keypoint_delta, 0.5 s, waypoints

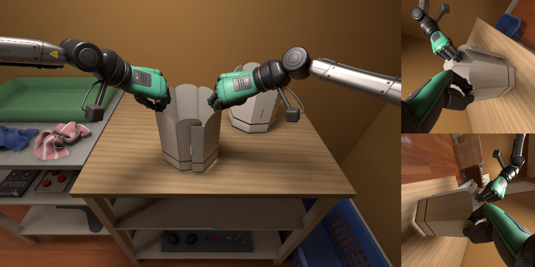R 55 321 464, -25 80 54, -96 -12 -26, 0, tips 15 42 124, 23 54 125, 7 53 125, -10 43 56, -22 41 51. L -122 308 450, -9 85 52, -99 -3 -11, 0, tips 16 -41 124, 24 -52 125, 9 -52 125, -10 -43 56, -22 -42 51. Base. Head 0 36. Camera 1318, 0 67 74, 100 0 0

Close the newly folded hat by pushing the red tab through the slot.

R497500499503501500503501501t501521490i498489495m499487493r500500500l501500500 L497500500504500501504500500t502477490i497508496m496513493r500500500l500500500
